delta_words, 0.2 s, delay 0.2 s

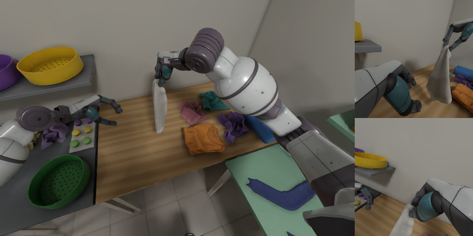R -69 349 476, -35 93 8, -36 -22 91, 0, tips 22 50 154, 30 68 156, 6 62 155. L -281 482 399, 65 76 5, -12 16 -98, 46, tips 22 -25 153, 30 -91 154, 6 -91 154. Base. Head -7 51. Camera 695, 0 78 63, 100 0 0

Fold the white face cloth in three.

R right 0t504538482i499474487m502487493 Lt500500500i500500500m500500500 B500500500
